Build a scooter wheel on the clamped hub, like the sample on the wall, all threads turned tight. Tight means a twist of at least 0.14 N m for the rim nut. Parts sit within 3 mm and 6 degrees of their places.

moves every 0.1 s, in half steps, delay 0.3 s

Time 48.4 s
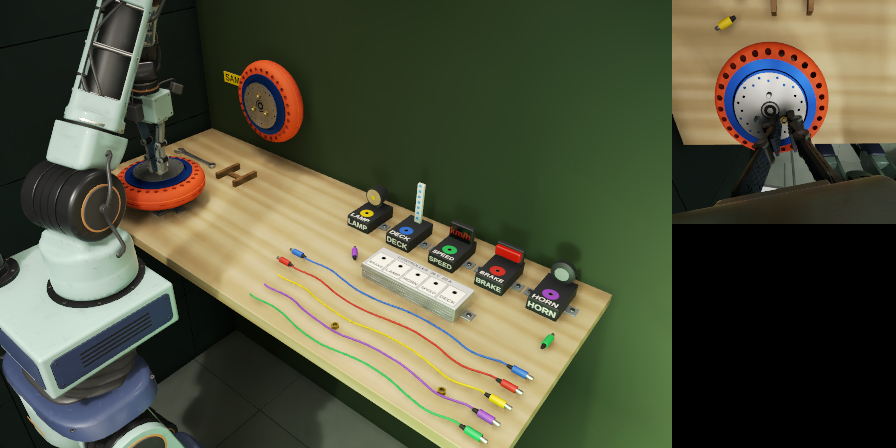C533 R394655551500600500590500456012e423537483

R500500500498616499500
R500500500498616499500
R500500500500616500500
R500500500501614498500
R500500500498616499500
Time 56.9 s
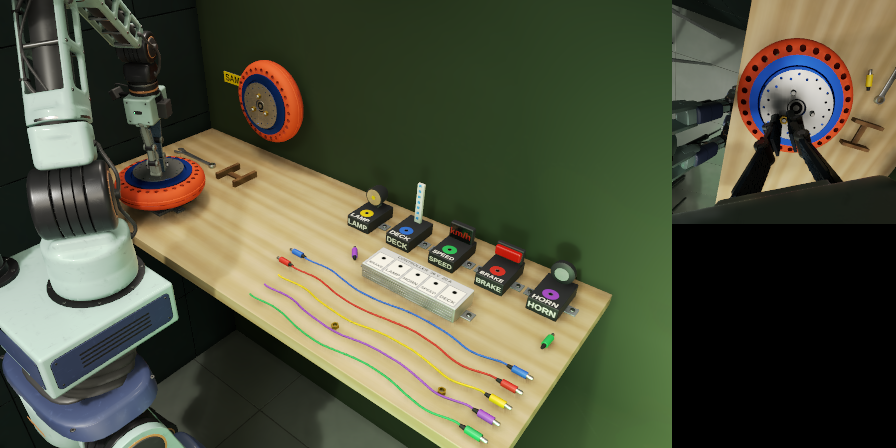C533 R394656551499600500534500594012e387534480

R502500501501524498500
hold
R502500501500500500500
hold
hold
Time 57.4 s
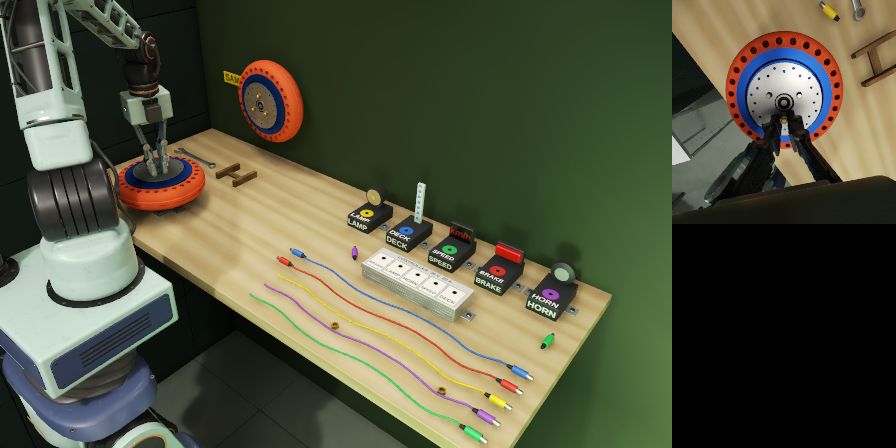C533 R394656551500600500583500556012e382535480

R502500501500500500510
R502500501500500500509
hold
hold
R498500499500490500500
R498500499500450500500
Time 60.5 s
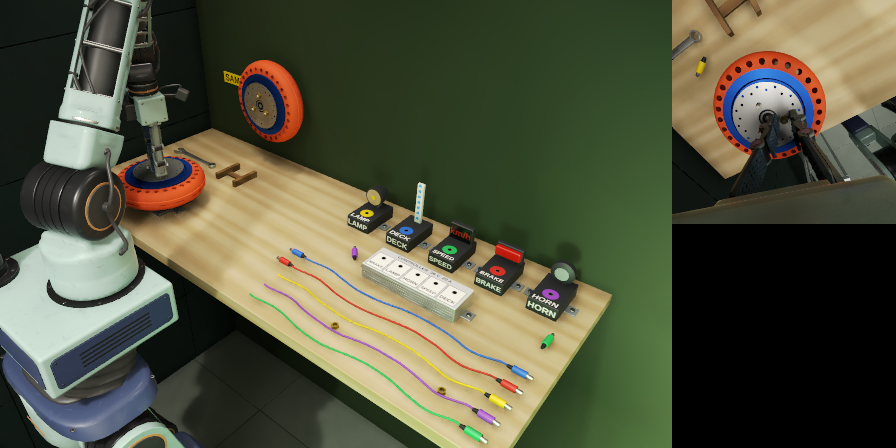C533 R394656551501600500573500431021e420536483

hold
hold
hold
hold
hold
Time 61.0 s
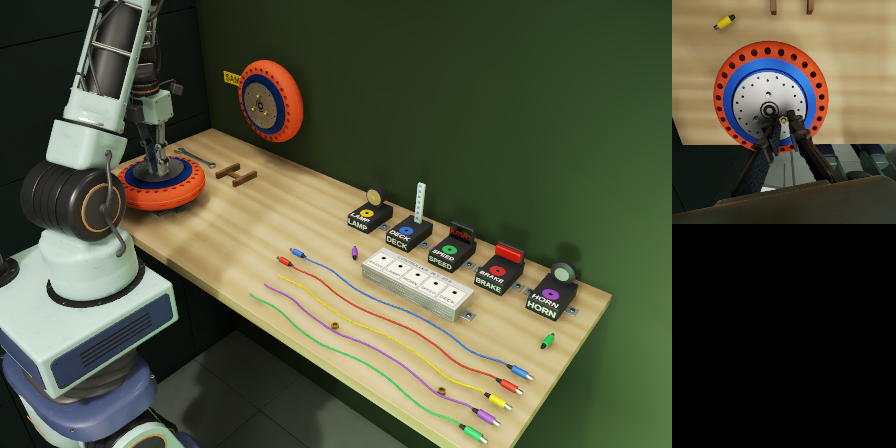C533 R394656551500600500590500456013e422537484

R500500500501508498500
R500500500500548500500
R502500501500592500500
R502500501500612500500
R500500500498616499500
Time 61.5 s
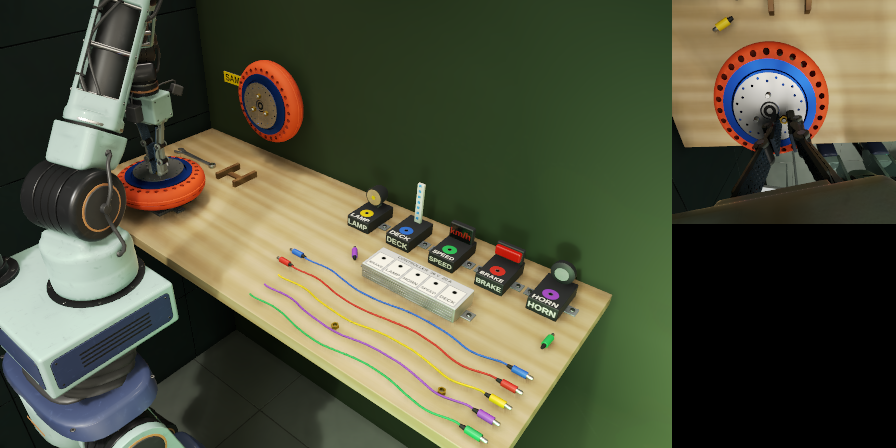C533 R394656551500600500577501436012e421536483

R500500500498618499500
R500500500498616499500
R500500500499616498500
R500500500499616498500
R502500501500616500500
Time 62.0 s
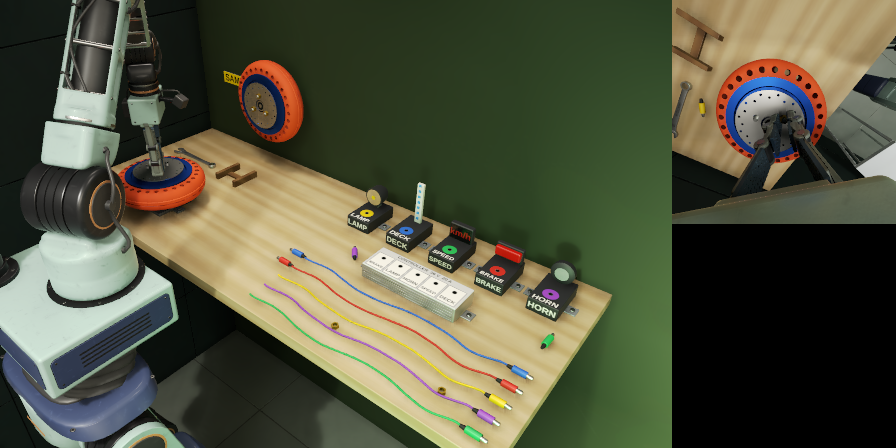C533 R394656551499600500479500402012e412534482

R502500501500616500500
R502500501500616500500
R502500501500616500500
R502500501500616500500
R502500501498616499500
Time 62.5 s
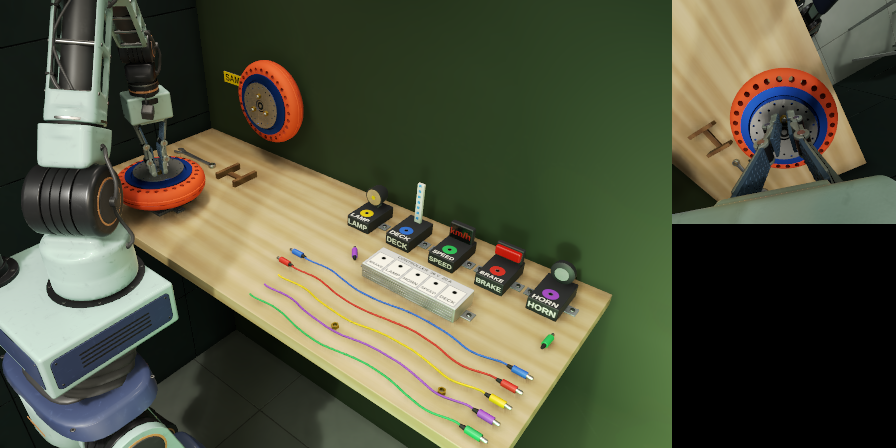C533 R394656551500600500407500463012e404533481

R502500501498616499500
R502500501500616500500
R502500501501616498500
R502500501501616498500
R502500501500616500500
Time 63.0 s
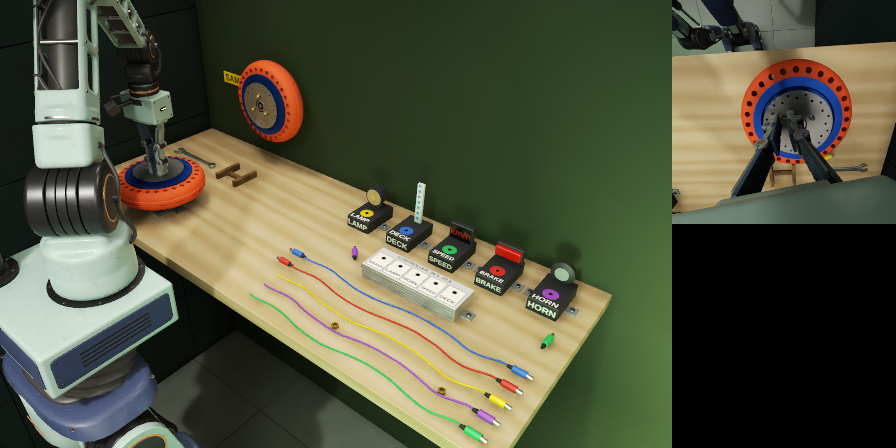C533 R394656551499600500425500566012e397533481

R502500501500614500500
R502500501500616500500
R502500501498616499500e461508499
R502500501498616499500
R502500501499608498500
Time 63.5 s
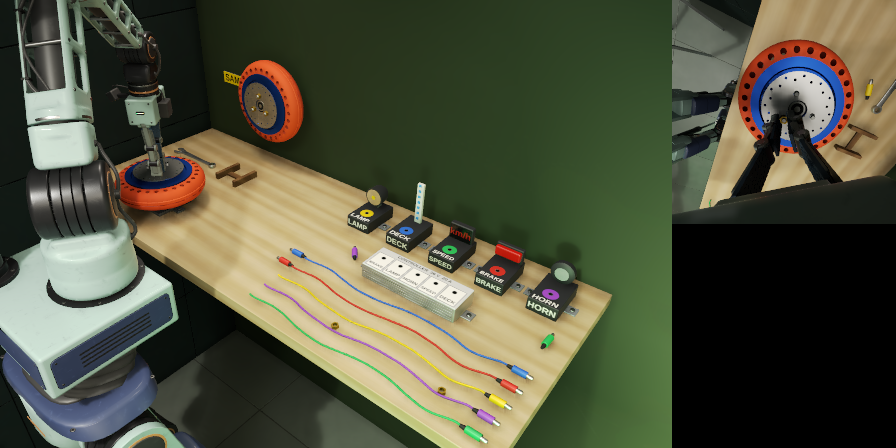C533 R394656551499600501524500597012e389534480

R502500501501566498500
R502500501501524498500
hold
hold
R502500501500498500510
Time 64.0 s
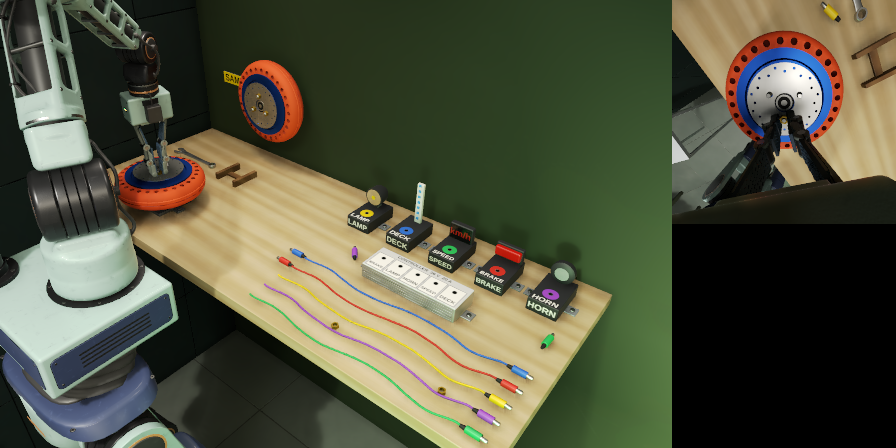C533 R394656551500600500583500556012e382535480

R502500501500498500509
hold
R498500499
R498500499500492500500
R498500499500452500500
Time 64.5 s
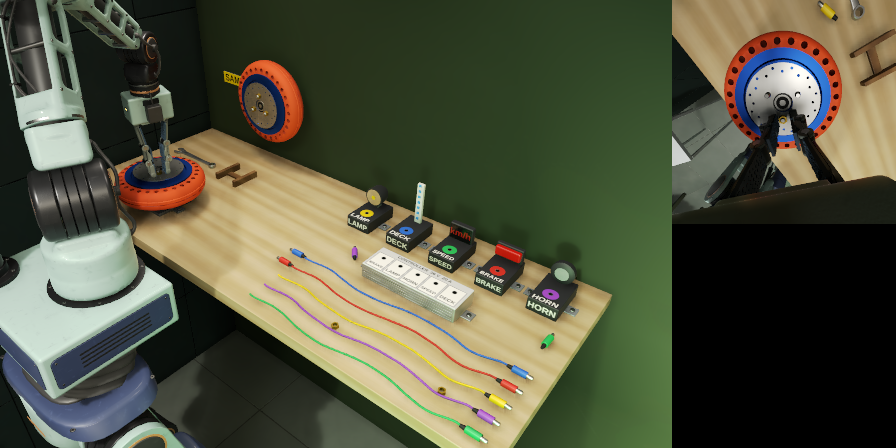C533 R395656551500600500583500556021e382535480

R500500500500408500500
R500500500500388500500
R500500500500384500500
R500498500500384500500
R500498500500384500500
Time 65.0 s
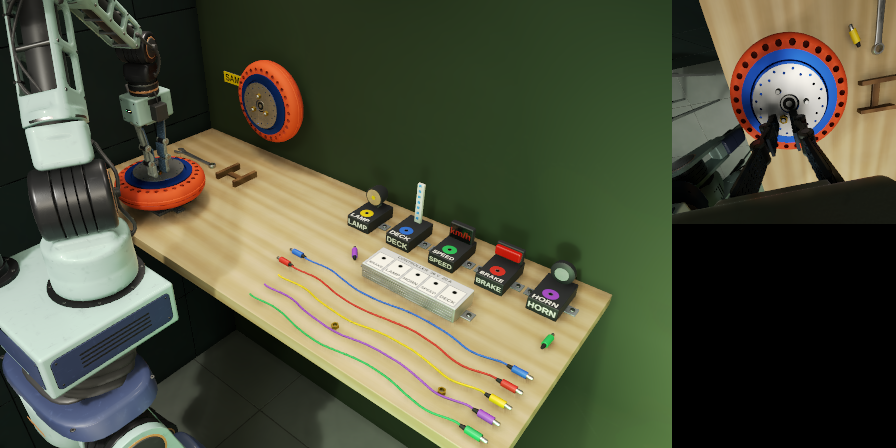C533 R394656551500600500540500592021e387534481

R500500500500386500500
R500500500500384500500
R500500500500384500500
R500500500500386500500
R500500500500386500500
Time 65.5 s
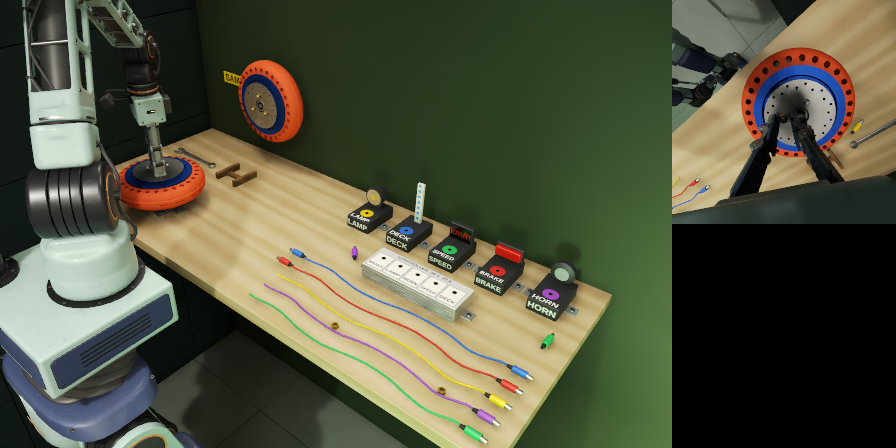C533 R394656551500600500428500570021e395533481

R500500500499386502500
R500500500499384502500
R500500500500384500500
R500500500500384500500
R500500500500384500500
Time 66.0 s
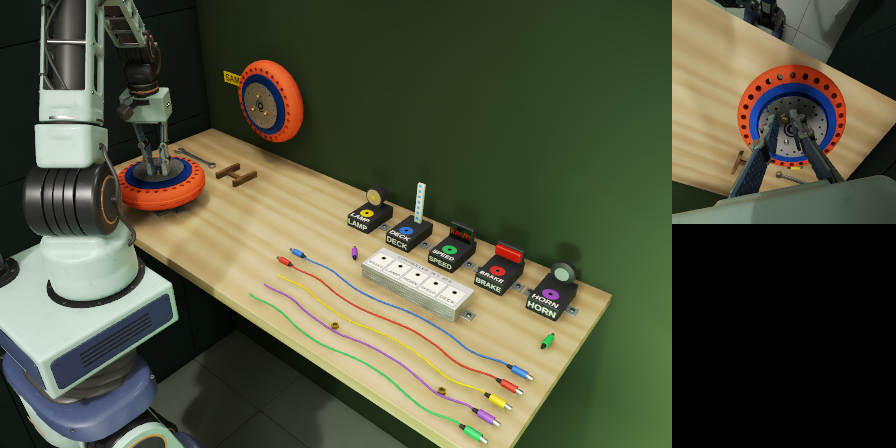C533 R394656551500600500402500480021e403533482

R502500501500382500500
R501502498500384500500e522504502
R501500498500384500500
R500500500500386500500
R500500500500384500500
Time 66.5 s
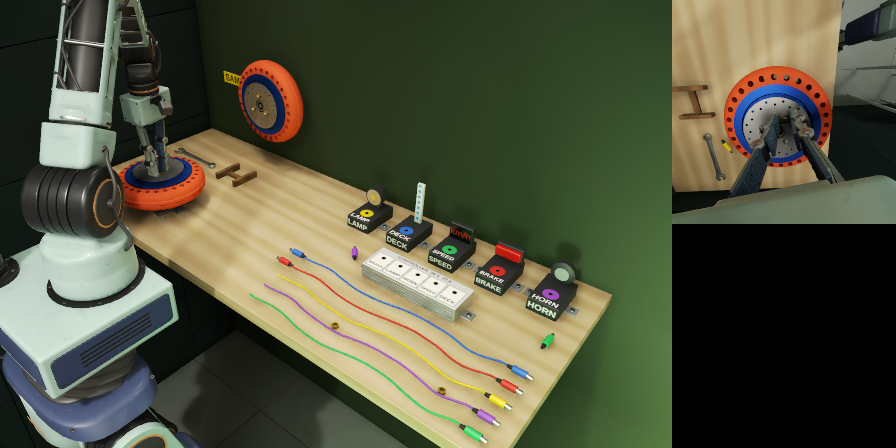C533 R394656551500600500474500404021e411534482

R500500500500384500500
R500500500500384500500
R500502500500394500479
R500502500499432502500
hold
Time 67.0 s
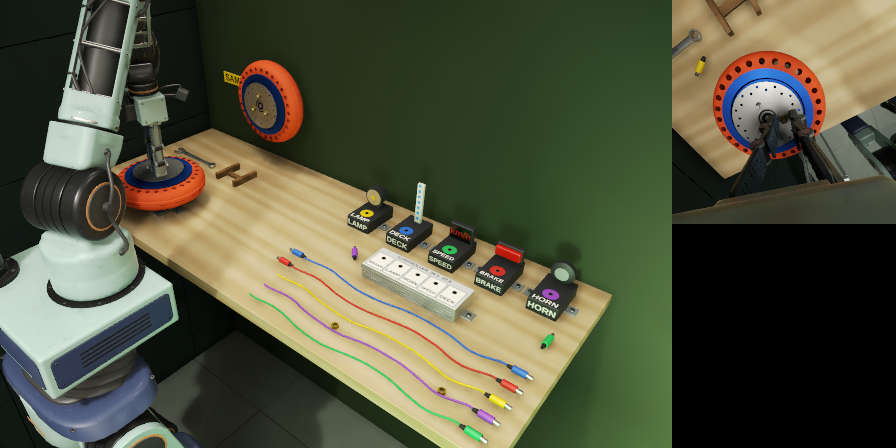C533 R394656551501600500573500431021e420536483

R500500500500496500500
hold
hold
R500500500500510500500
R500500500500548500500
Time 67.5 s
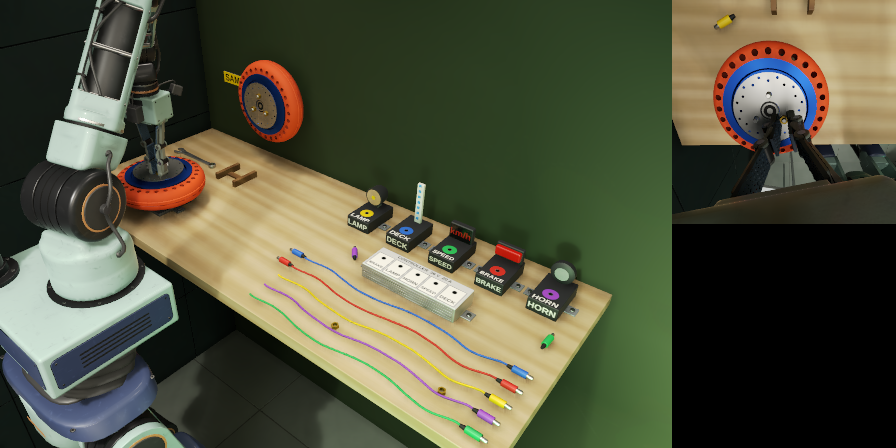C533 R394656551500600500590500457012e423537484

R500500500500588500500
R500500500500608500500
R500500500500612500500
R500500500500614500500
R500498500500612500500
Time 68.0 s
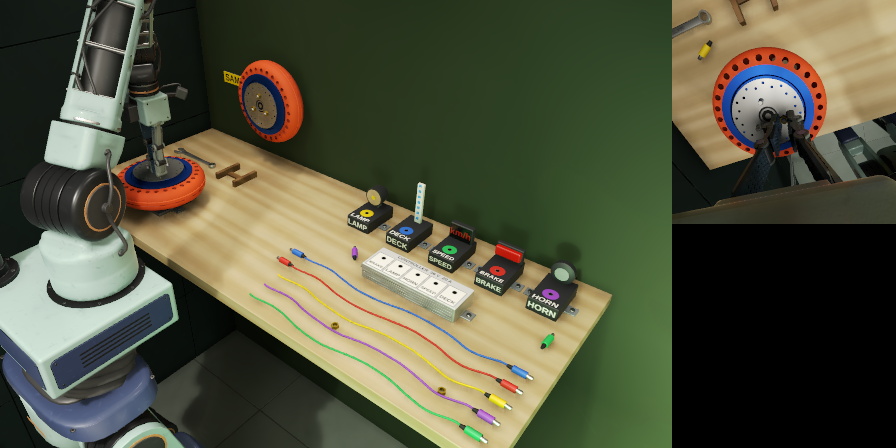C533 R394656551500600500554500416012e418536483

R500498500498610499500
R500498500498614499500
R500498500500612500500
R500498500500612500500
R500498500500612500500
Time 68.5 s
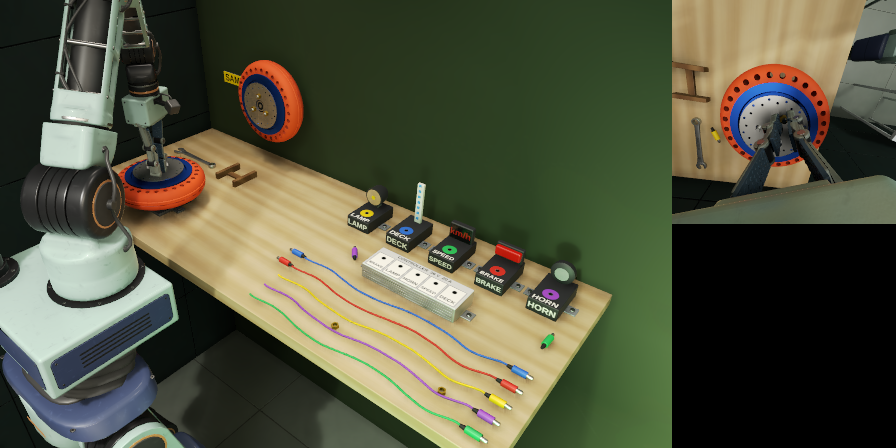C533 R394656551500600500452500412012e410534482

R500498500498614499500
R501498502498610499500
R502498501500612500500
R502498501501612498500
R502498501501612498500
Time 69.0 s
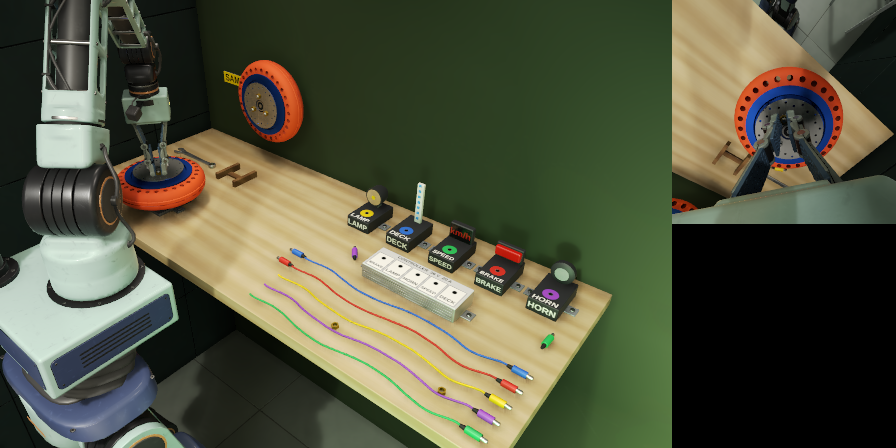C533 R394656551500600500400500498012e402533482

R502498501500612500500
R502498501500606500500e465502498
R502498501500580500500
R502498501501550498500
R502498501501538498500
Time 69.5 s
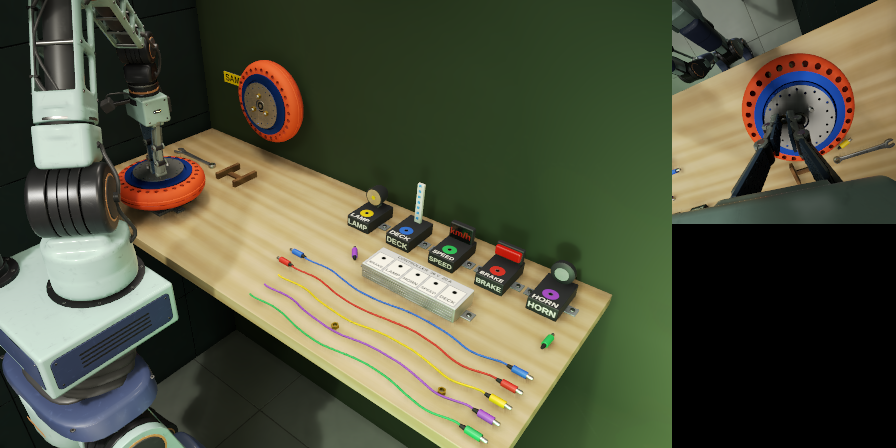C533 R394656551499600500454499589012e394533481

R502498501500534500500
R502498501500534500500
R502498501500534500500
R502498501498534499500
R502498501499536498500
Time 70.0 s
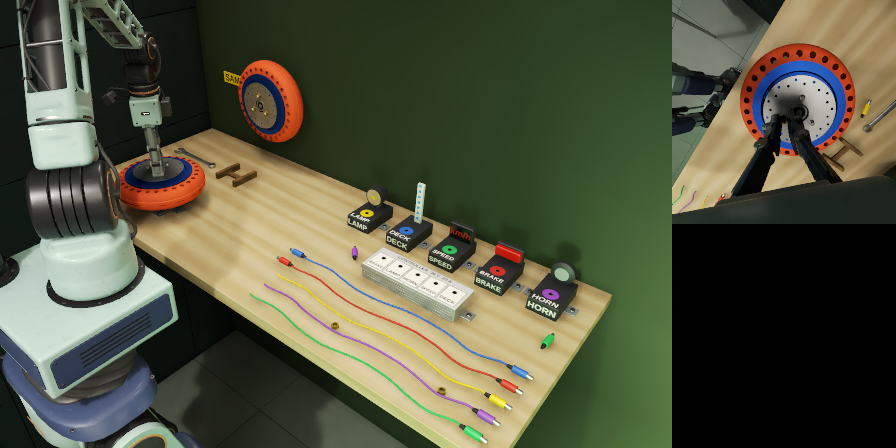C533 R394656551500600500485500599012e391533481

R502498501501536498500
R502498501500534500500
R500500500500492500500
hold
hold
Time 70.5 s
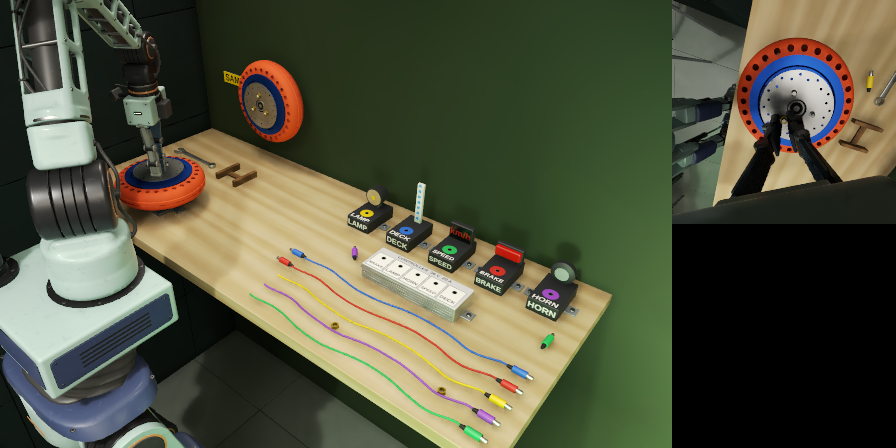C533 R394656551500600500517500599012e388534481

hold
hold
R500500500500498500510
R500500500500498500509
hold
R500500500500500500500
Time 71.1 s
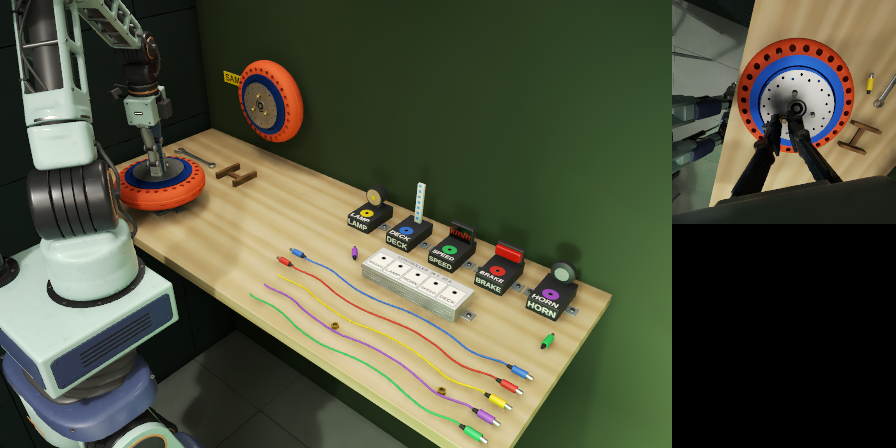C533 R394656551500600500508500600013e389534481

hold
hold
R506478495500500500506
R515458485
R536460462
R558478442500502500500
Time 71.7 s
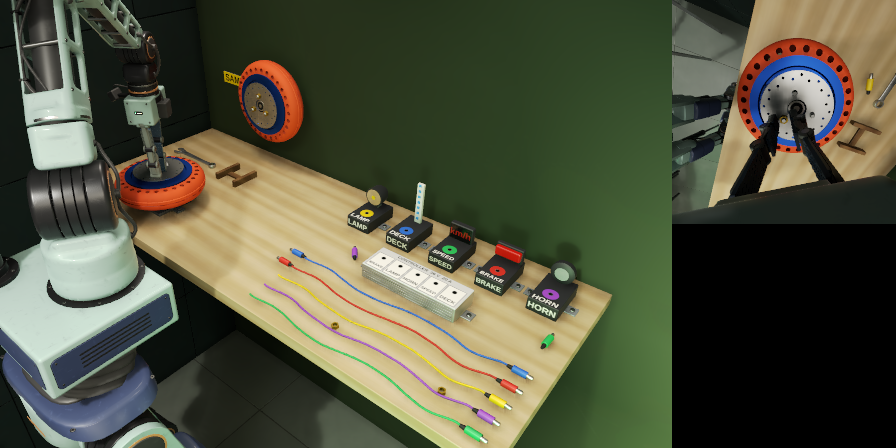C533 R395655551500600500508500600021e389533480

R572496431500504500500
R577506427498504499500
R580510425498504499500
R579512427
R579514429498504499500
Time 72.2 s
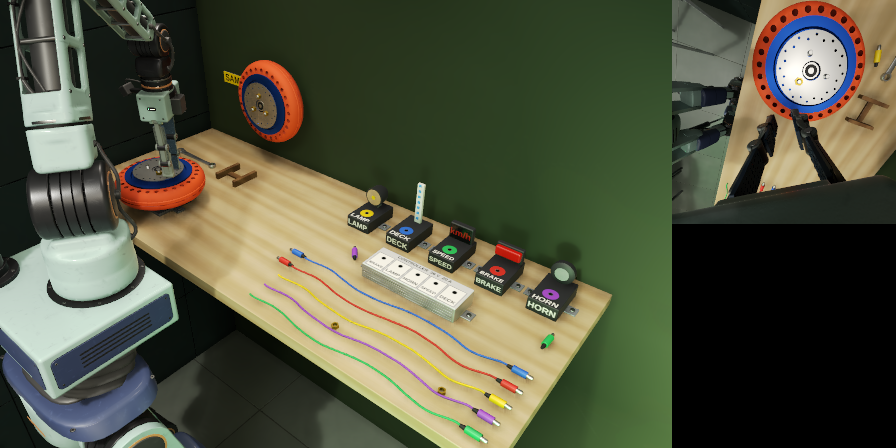C533 R410650536500600500510500599027e397525467

R579514429498504499500
R581514430498504499500
R583514430500504500500
R581514430500506500500
R581514430
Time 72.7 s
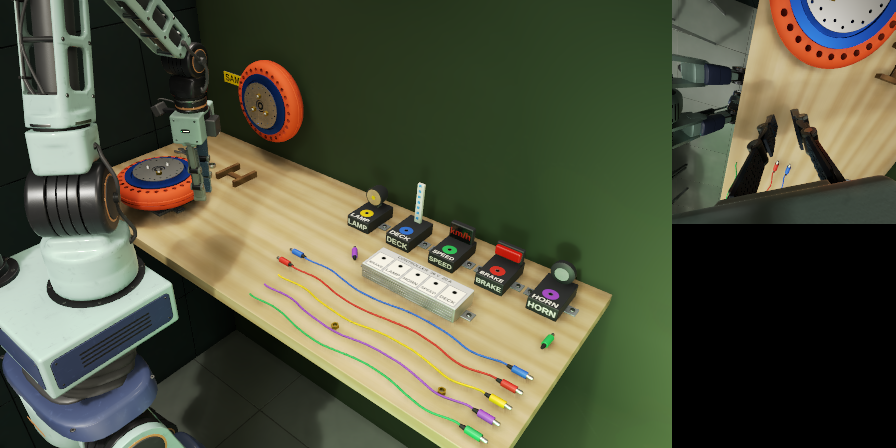C533 R432653516500600500514500599027e405522459

R581514430499504498500
R581514428499506498500
R579514429
R578516425498504499500
R576514424498504499500
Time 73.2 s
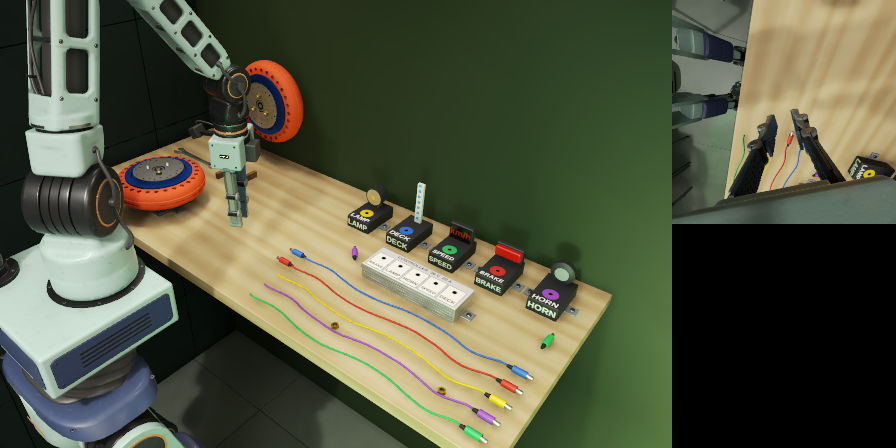C533 R454657496500600500518500598027e412521456

R574514424499504498500
R572514423499504498500
R572514423500504500500
R573516419500504500500
R573516419499504498500e550518508
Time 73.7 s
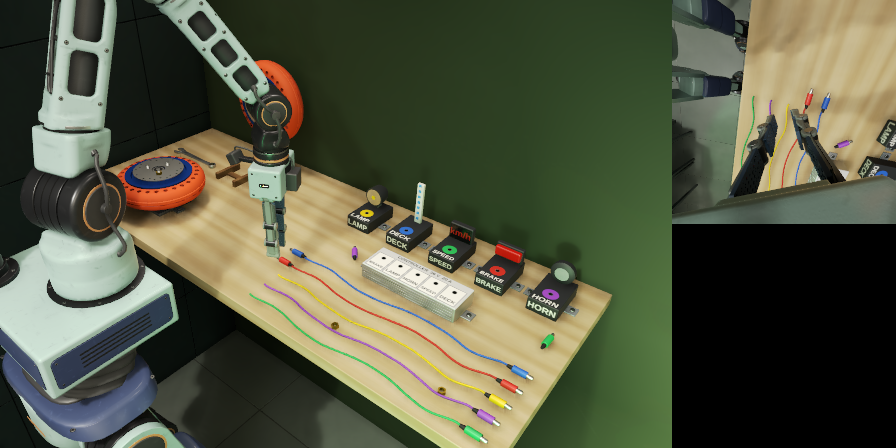C533 R474661475500600500522500598027e422523456

R571516421499504498500
R570518422
R561526432498502499500
R547534447
R527538470499502498500
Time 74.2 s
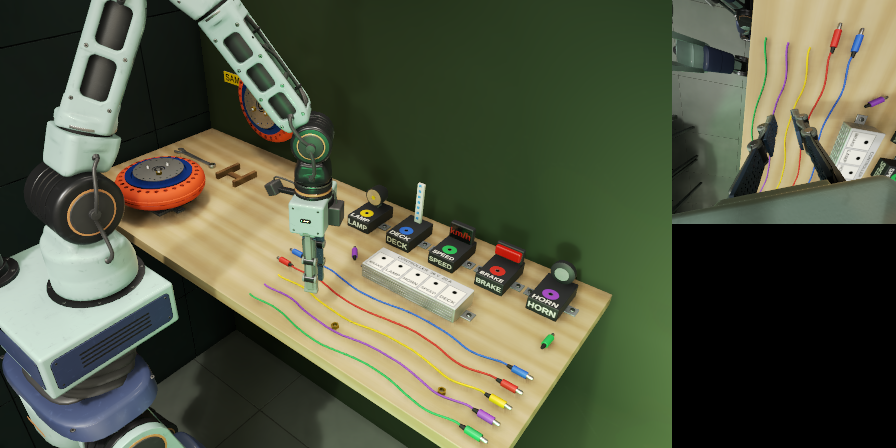C533 R493666453499600500525500597027e438528456

R512534489
R502520499
hold
hold
hold
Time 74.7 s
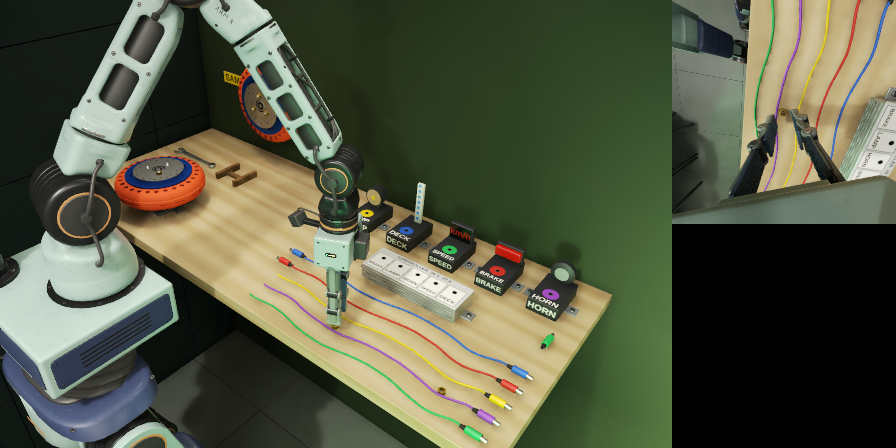C533 R500674446500600500526500597027e448534457

hold
R496514499
R494526498
R496526499
R498520501
R498512499500498500500
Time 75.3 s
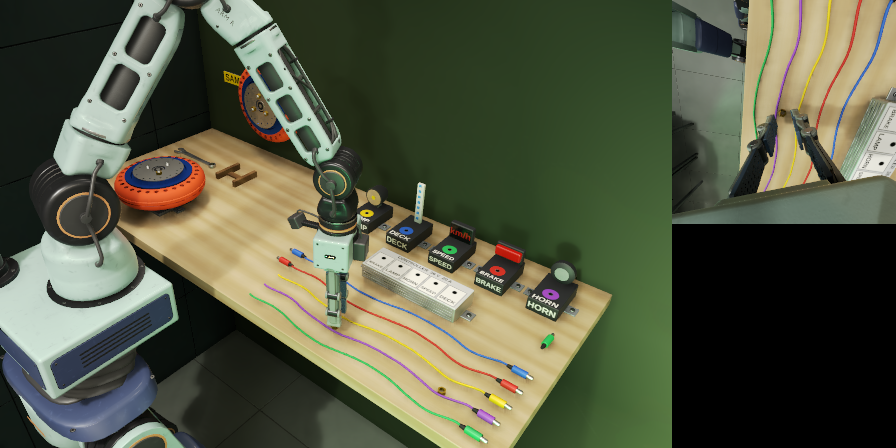C533 R500676446500600500526500597027e450535457

hold
hold
R500500500500500500473
hold
hold
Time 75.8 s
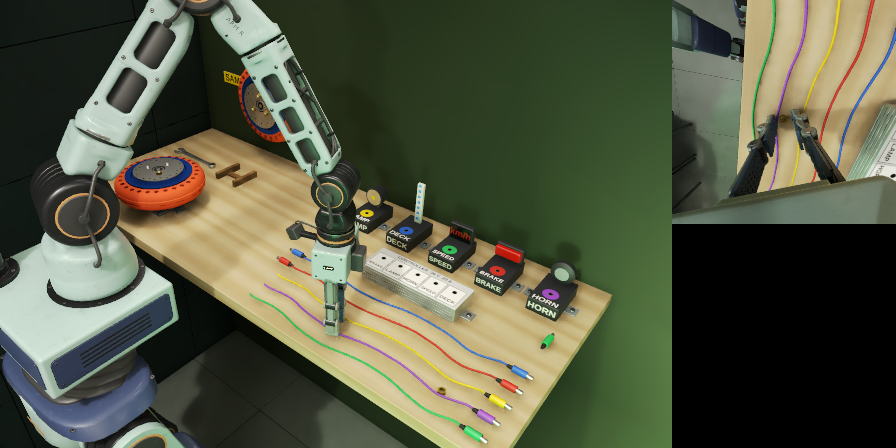C533 R499680445500600500525500597027e452536457

hold
hold
hold
hold
hold
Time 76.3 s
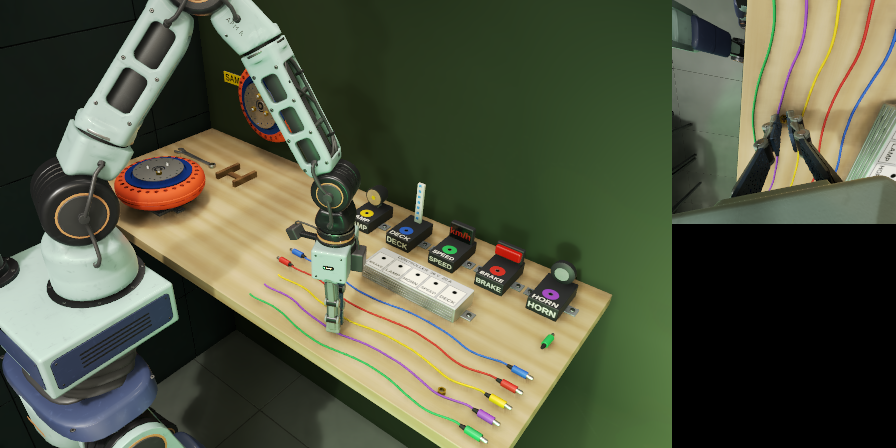C533 R499680445500600500525500597012e452536457

R499474502500496500500
R499448504500486500500
R488428513500468500500
R475422528500448500500
R455436549500434500500
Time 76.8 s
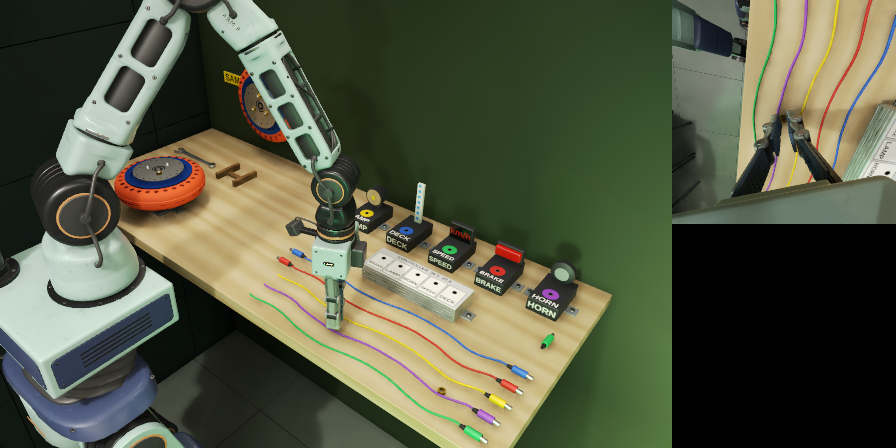C533 R499674446500600500521500598012e448533456

R437460567499428502500
R431478580499422502500
R428486583499416502500
R427490581499412502500
R427490579501410502500
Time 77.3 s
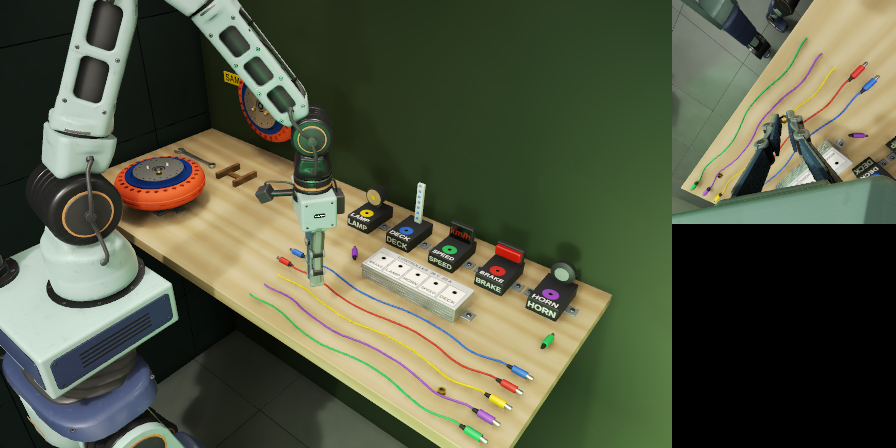C533 R487660460501600500461501592012e429523450

R429488581501408502500
R427488581501406502500
R427488581501404502500
R429488579502402501500
R431488580502402501500
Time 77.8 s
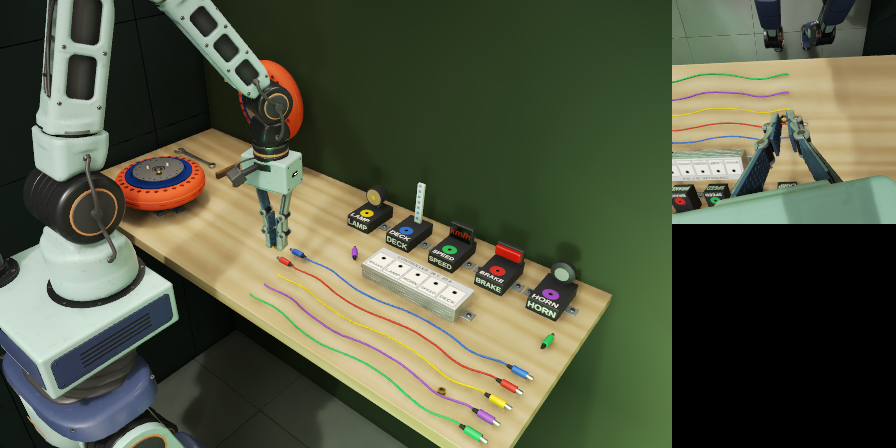C533 R467657483500600499405501530012e420521449

R429490579501402502500
R429490579501402502500
R429488579501402502500
R429488581502402501500
R429490581502402501500
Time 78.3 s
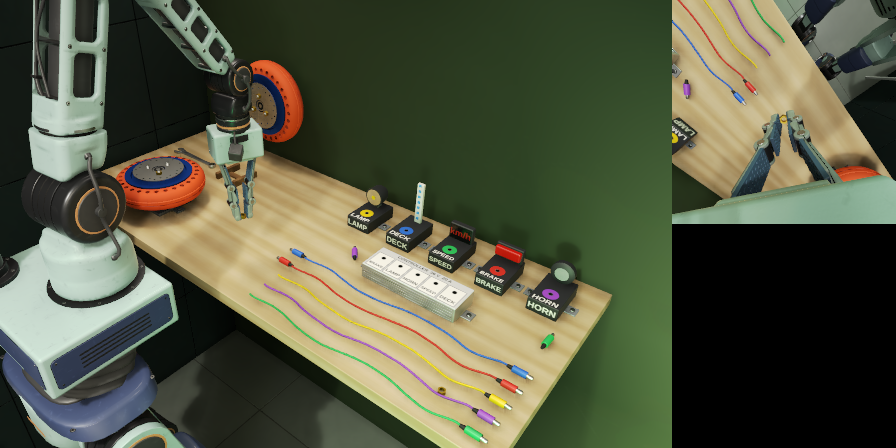C533 R446653507500600500425500434012e416521452

R429490581499402502500
R429488579499406502500
R429488581502408501500e498516543
R427490579502412501500e497518545
R427494581501416502500e502522551
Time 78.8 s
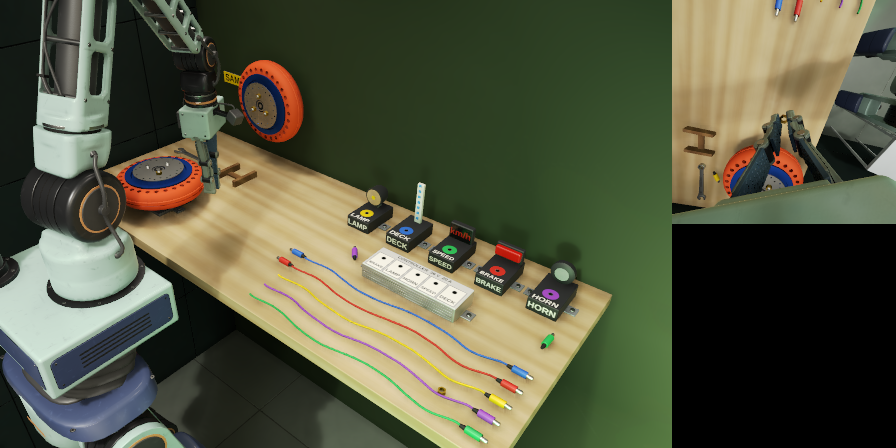C533 R428650527500600499499499400012e417524461

R429498579501420502500
R429498581502422501500
R429500579502428501500
R436504571502440501500
R447510560501454502500
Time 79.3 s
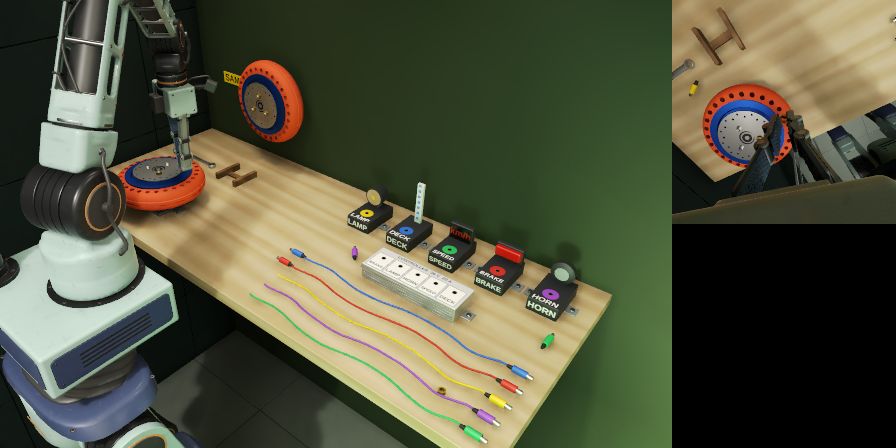C533 R409649549500600499570499429012e417531476

R466518540501474502500
R484522520502490501500
R494514507
hold
hold
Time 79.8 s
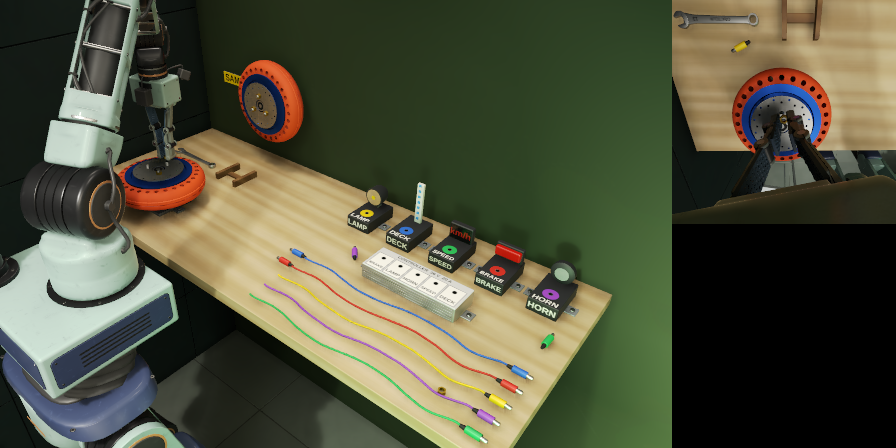C533 R396652563500600499591500458012e416540489

hold
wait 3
R500502500
hold
R501504498
R501506498
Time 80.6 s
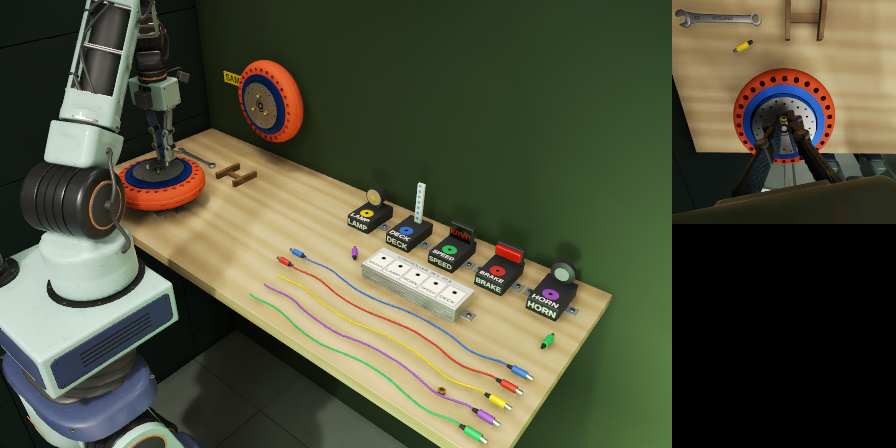C533 R396653563500600500591500458012e416540489

R500508500
R500508500
R500506500
R500506500
hold
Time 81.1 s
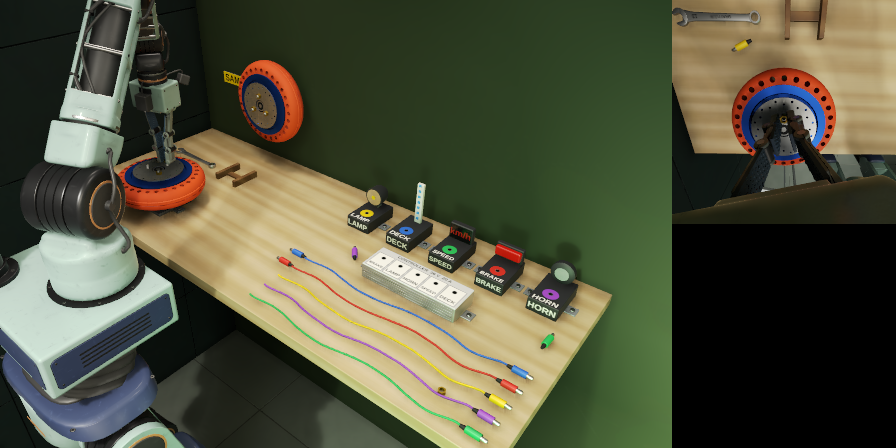C533 R396654562500600500591500458012e416540489

hold
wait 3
R500502500500544500500
R500502500500590500500
R500502500500608500500
R500502500498610499500
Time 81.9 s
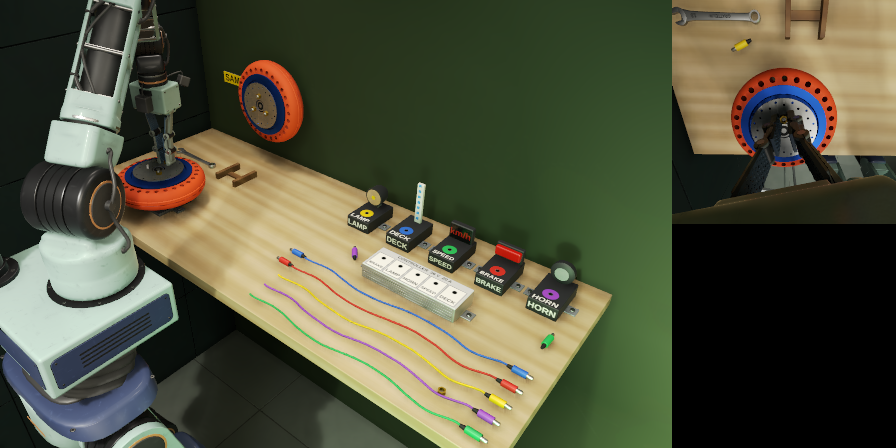C533 R396655563500600500589500455012e415540489

R500502500498610499500
R500502500500610500500
R500502500500608500500e463498500
R499502502498608499500
R499502502498608499500
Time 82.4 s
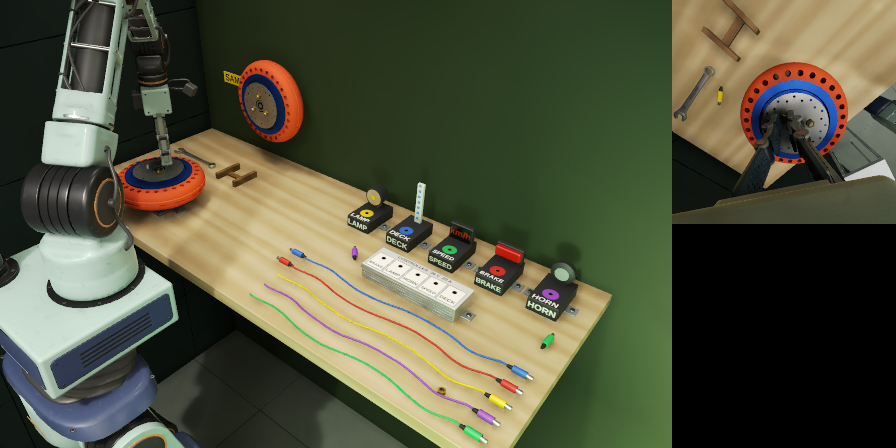C533 R396655563500600500510500401012e408538489

R499502502498606499500
R499502502500608500500
R499502502500608500500
R499502502498608499500
R499502502498608499500
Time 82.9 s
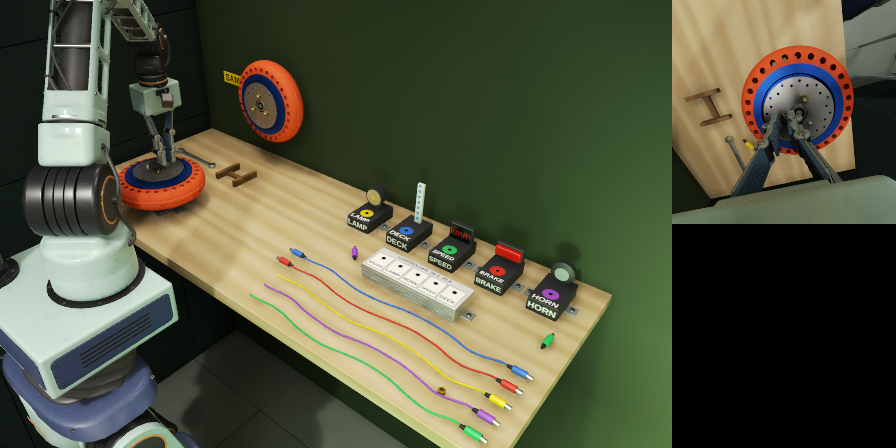C533 R396655562500600500421500439012e399538488

R499502502501608498500
R499502502501608498500e463504500
R499502502500608500500
R499502502500608500500
R499502502500608500500
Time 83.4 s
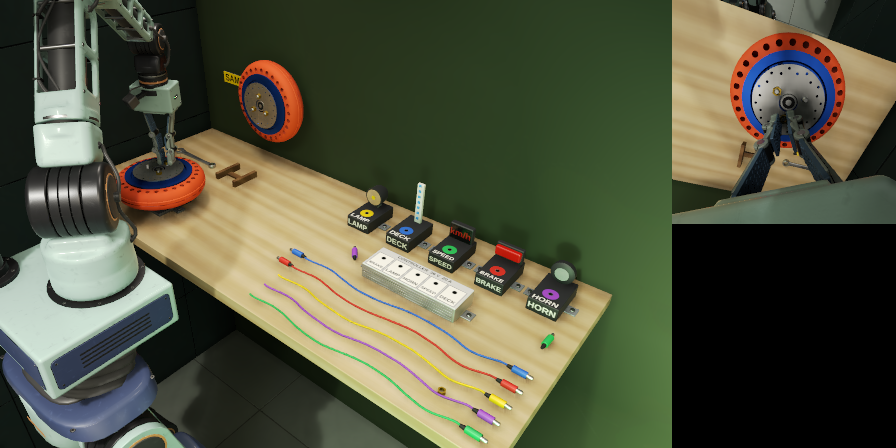C533 R396655562500600500406500535012e391539488

R499502502498608499500
R499502502498608499500
R499502502500608500500
R500502500501608498500e461514499
R499502502501606498500
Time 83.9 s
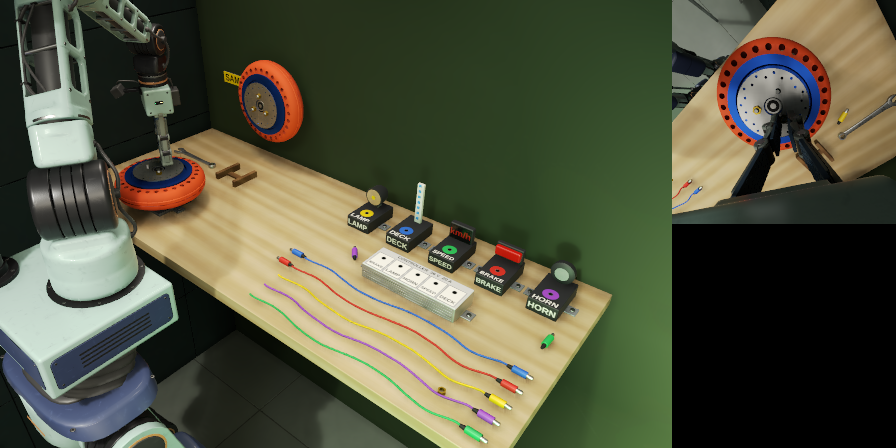C533 R396655562500600500480500598012e383541488

R499502502500608500500
R499502502500602500500
R499502502500564500500
hold
hold
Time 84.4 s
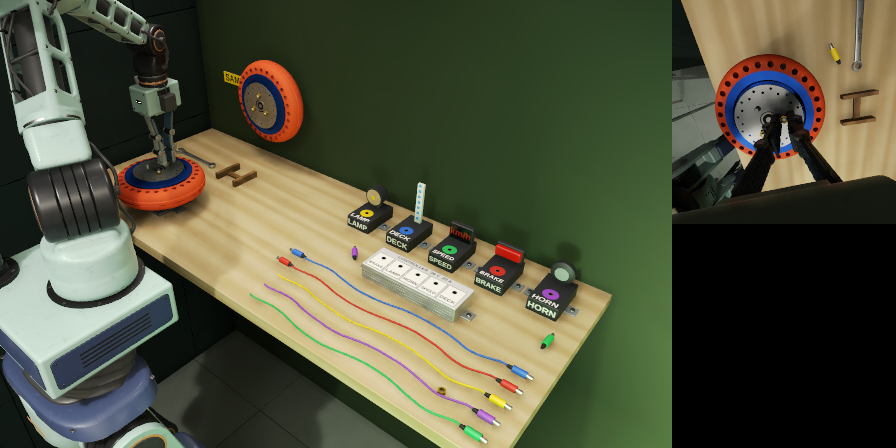C533 R396655562499600500573500569012e374544488

hold
R499502502500500500510
R499502502500500500509
hold
hold
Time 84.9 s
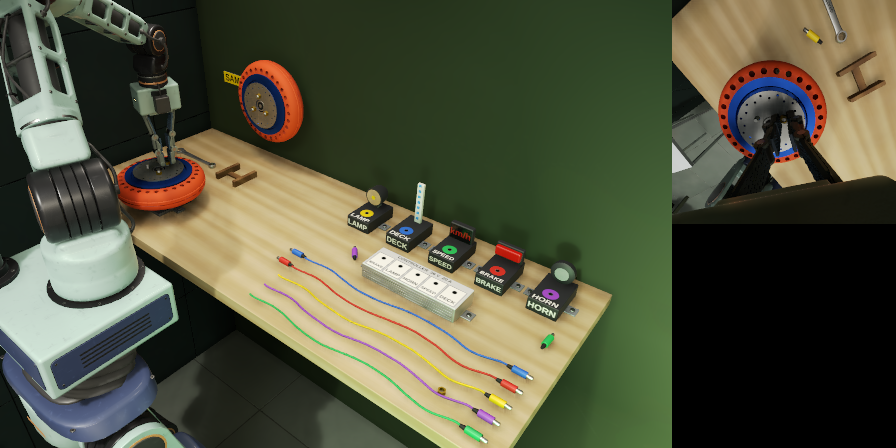C533 R396655562500600500584500554013e374544488

R501500498500472500500
R501500498500426500500
R502500501500394500500
R502500501500386500500
R500498500500384500500e527488500
